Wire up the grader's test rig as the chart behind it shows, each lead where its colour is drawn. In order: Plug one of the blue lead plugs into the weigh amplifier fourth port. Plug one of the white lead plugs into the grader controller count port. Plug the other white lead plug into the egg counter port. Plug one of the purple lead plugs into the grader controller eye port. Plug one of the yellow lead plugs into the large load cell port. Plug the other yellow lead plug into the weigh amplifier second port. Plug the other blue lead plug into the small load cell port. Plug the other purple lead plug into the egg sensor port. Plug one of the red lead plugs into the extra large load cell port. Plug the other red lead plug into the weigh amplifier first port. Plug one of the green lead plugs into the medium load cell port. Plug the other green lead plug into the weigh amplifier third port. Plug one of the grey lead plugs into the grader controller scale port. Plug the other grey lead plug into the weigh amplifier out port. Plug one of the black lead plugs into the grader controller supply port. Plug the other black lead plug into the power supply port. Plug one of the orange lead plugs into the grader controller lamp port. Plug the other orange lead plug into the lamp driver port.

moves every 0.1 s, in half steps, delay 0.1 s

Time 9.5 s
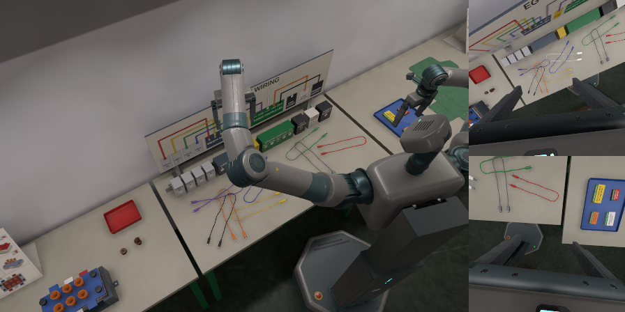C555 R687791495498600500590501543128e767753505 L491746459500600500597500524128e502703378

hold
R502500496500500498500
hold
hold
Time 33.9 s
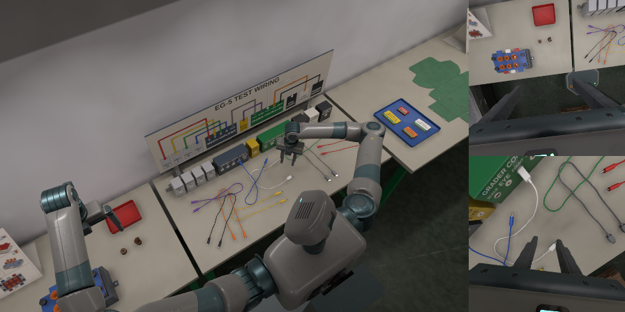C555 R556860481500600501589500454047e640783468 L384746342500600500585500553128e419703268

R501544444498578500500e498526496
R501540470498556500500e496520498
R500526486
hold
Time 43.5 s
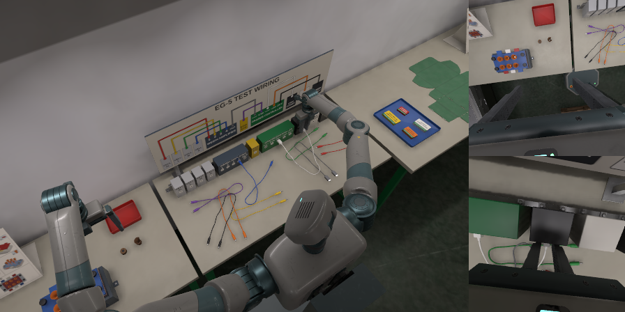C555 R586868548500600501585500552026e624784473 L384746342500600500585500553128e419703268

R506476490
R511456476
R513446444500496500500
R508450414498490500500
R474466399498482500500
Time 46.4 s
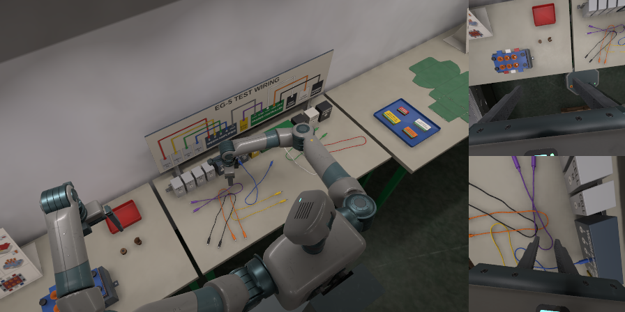C555 R476859457500600500487500599038e558785467 L383746342500600500585500553128e419703268

R382498413500466502503
R382498413500466500500e376496425
R384500413500466500500e378494417
R388510417500464502500
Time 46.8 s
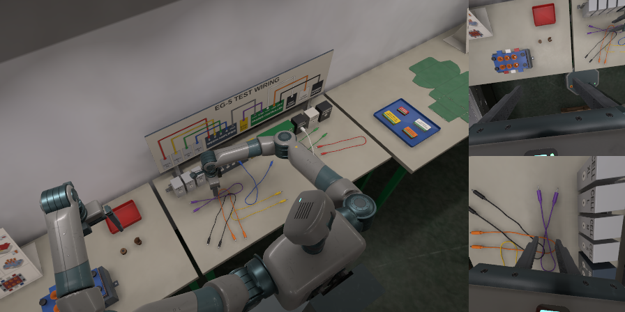C555 R456859443501600500468500595042e537785456 L383746342500600500585500553128e419703268

R400522424500464502500
R427538444500468502500
R457546465502476502500
R482536486502486502500
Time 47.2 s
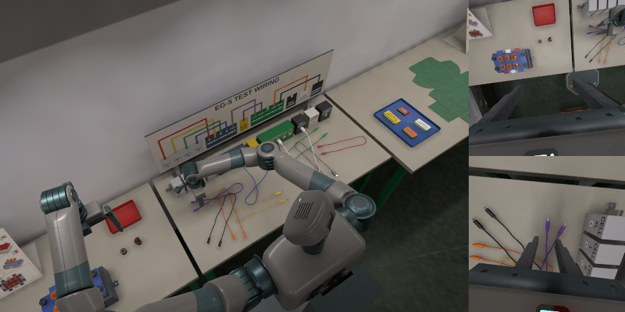C555 R440864432501600499450501587042e524787444 L383746342500600500585500553128e419703268

hold
R502506498
hold
hold
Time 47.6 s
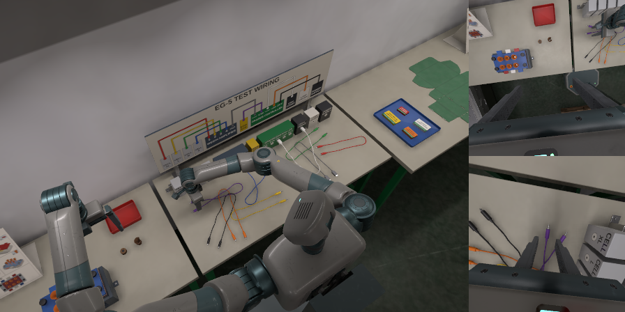C555 R439867431500600500446500584042e523789442 L384746342500600500585500553128e419703268

hold
hold
hold
R506496500
hold
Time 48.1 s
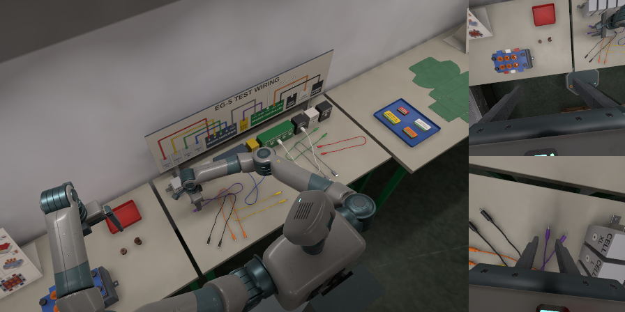C555 R439867431500600500446500584042e523789442 L383746342500600500585500553128e419703268

hold
R504498500
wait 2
R496516498500498500483
R490534496500498500476
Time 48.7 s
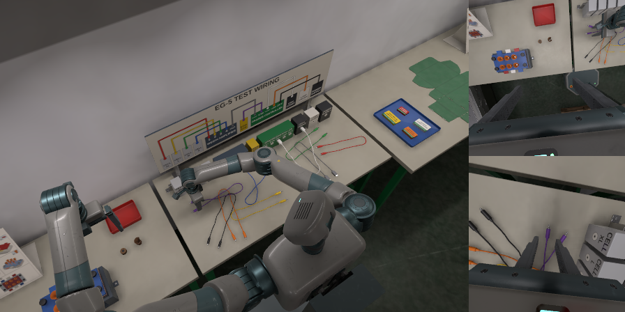C555 R439867431500600500446500584042e523789442 L383746342500600500585500553128e419703268

R488546494
R492548494500498502500
R496540494
R500532498
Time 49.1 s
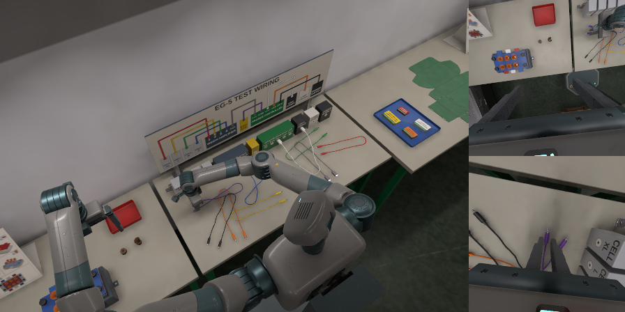C555 R437875430500600500445500584018e521794439 L383746342500600500585500553128e419703268

R502518500
hold
hold
hold
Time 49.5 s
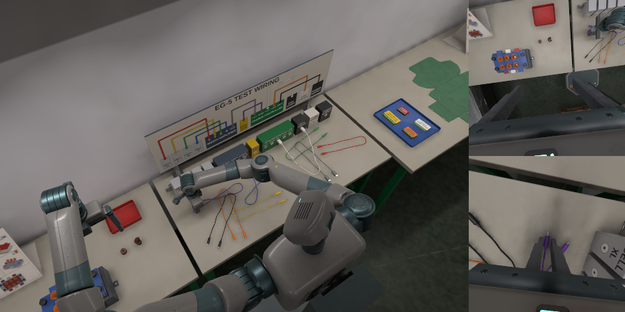C555 R437878430500600500445500584018e521795438 L384746342500600500585500553128e419703268

hold
R504498500500500500482
hold
hold
hold
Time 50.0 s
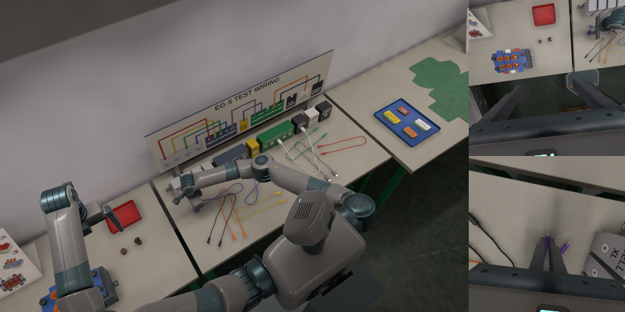C555 R437878430500600500445500584011e521795438 L383746342500600500585500553128e419703268

R502484498500502500500
R502460498500506500500e494474504
R504426500500520500500e498458514
R510394502502540500500e507438526
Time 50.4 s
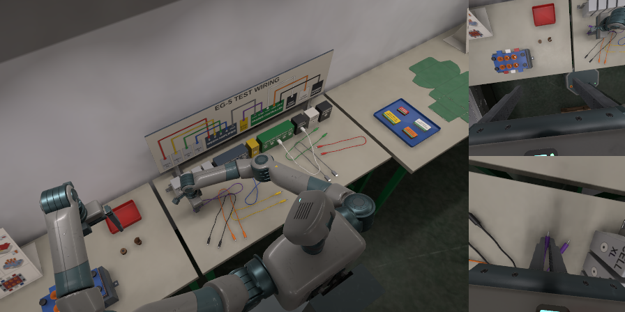C555 R437875430500600500447500585011e521792439 L383746342500600500585500553128e419703268

R528372511504560502500
R551362523506572506500
R577362534508578508500
R595364544510582512500
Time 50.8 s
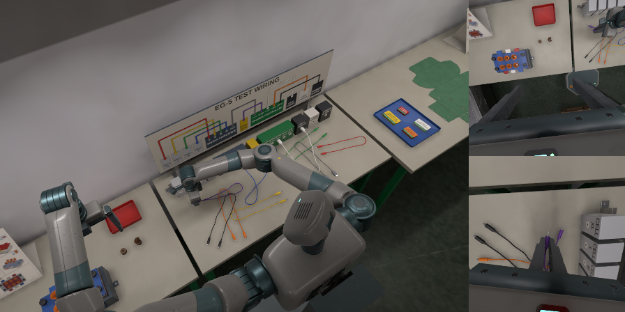C555 R441855432498600503477496597011e528781450 L383746342500600500585500553128e419703268

R607368549510582514500
R611368551510582516500e596430574
R611368551510582518500
R609368551508580518500
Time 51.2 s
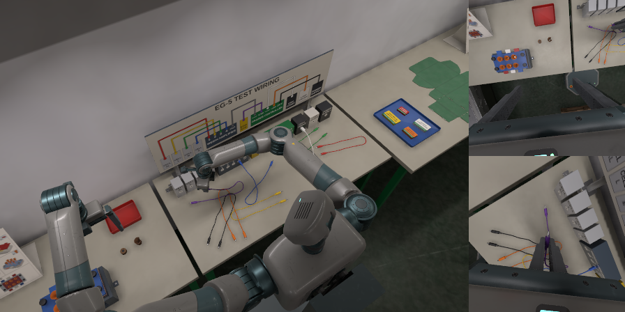C555 R458834440492599512524491597011e545770463 L384746342500600500585500553128e419703268

R607366549508576520500
R601362548509570522500e595422540
R595356546511562524500e595394530
R589350544511554524500e592386520
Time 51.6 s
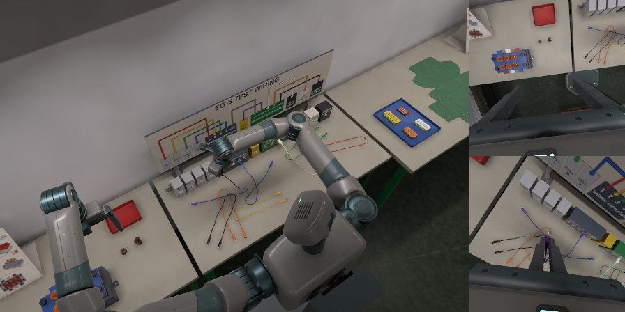C555 R474812448486597521562492578011e561757470 L383746342500600500585500553128e419703268

R583344540513546524500e590382510
R577342538515538524500e592374498
R569338536517528524500e588378490
R563334533519520522500e584388484
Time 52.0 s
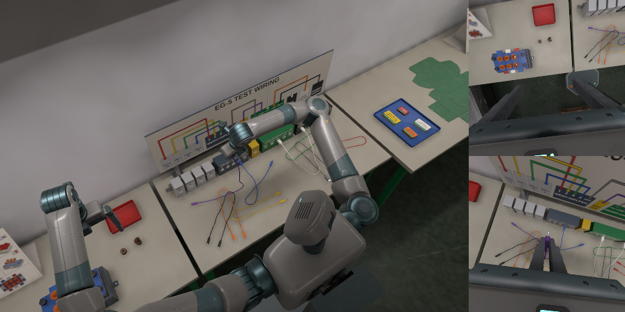C555 R487787455480592534581497559011e577737471 L384746342500600500585500553128e419703268

R557332529522512521500e583382472
R551330527526508519500e577388464
R547328525528504519500e571400462
R545326523528502519500e563420463
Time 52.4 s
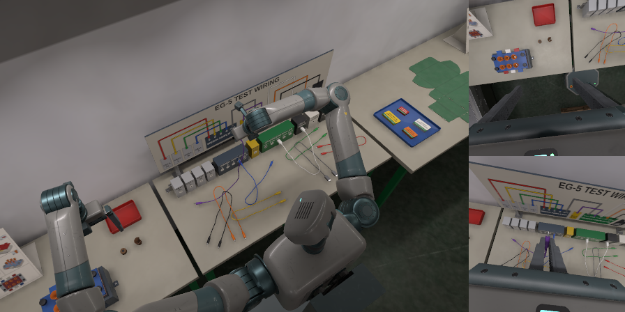C555 R496759460472584547585500552011e590718466 L384746342500600500585500553128e419703268

R545324525528500519500e559430465
R545324525528500517500e563426457
R557338529528500517500e579430454
R579362532524500515500e595450460
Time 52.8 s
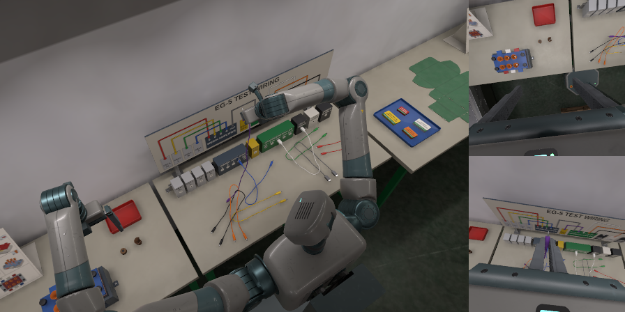C555 R503731464464573559585500552011e602706459 L383746342500600500585500553128e419703268

R603402536518500510500e609486479
R621446539510500506500e616518495
R631482543e620540501
R635504543
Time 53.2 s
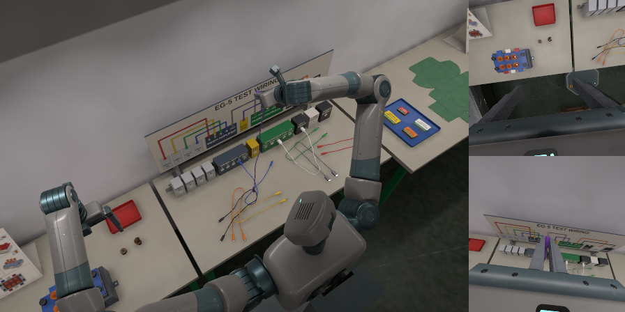C555 R519715470460564565585500552011e621706456 L384746342500600500585500553128e419703268

R635510543
R633512539
R633512539
R635512539e612566481
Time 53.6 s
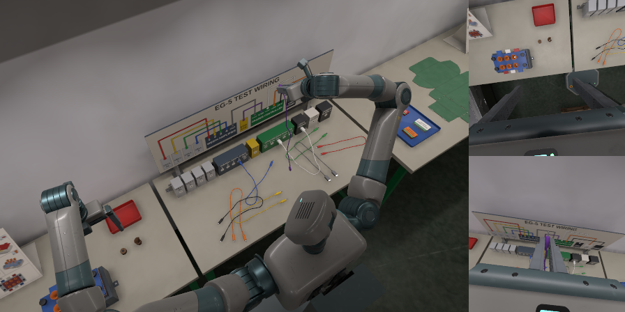C555 R540717477460564565585500552011e640716456 L384746342500600500585500553128e419703268

R633518539e609570477
R627528537498502498500e603570472
R615544533494500496500
R599560526492500494500
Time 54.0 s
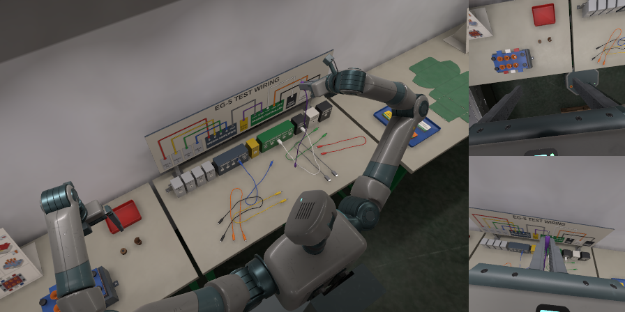C555 R562721484460565565585500552011e658728451 L384746342500600500585500553128e419703268

R582576520488500492500
R564588513488502492500
R550588509486502492500
R538578507488500492500
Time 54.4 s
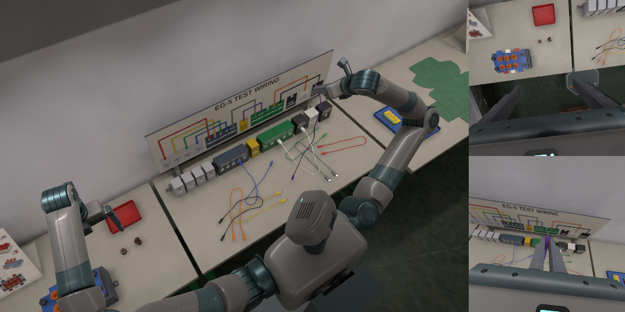C555 R575733487463570561585500552011e668739448 L384746342500600500585500553128e419703269

R528558503490500494500
hold
R508512498
hold
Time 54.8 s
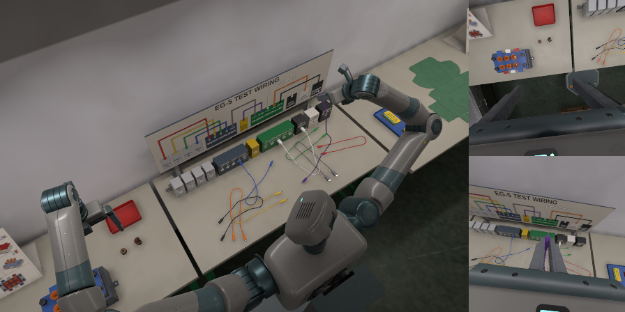C555 R579742488465574557585500552011e670743447 L384746342500600500585500553128e419703269

hold
hold
hold
R500500498
